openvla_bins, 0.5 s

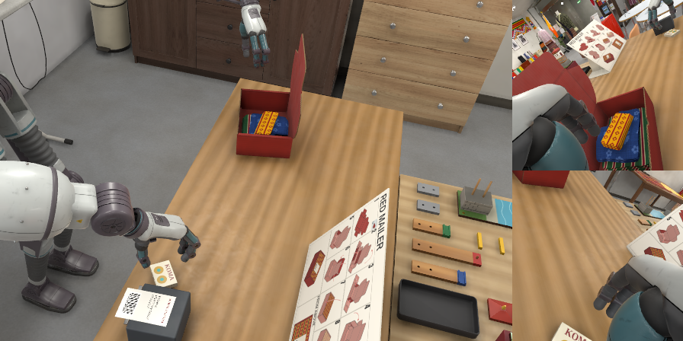R -218 204 1196, -12 74 66, 90 -20 39, 70, tips 21 13 153, 30 103 155, 6 103 154. L -12 -387 1712, 0 84 54, -41 -49 77, 84, tips 22 -5 153, 30 -110 155, 6 -110 154. Base. Camera 1050, 8 -74 -66

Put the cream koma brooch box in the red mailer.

120 156 159 127 138 127 139 128 132 128 128 126 128 128 126 128 128 128 128 128 128 128 181 128 128 128 128 128 128 128 128 128 128 128 128
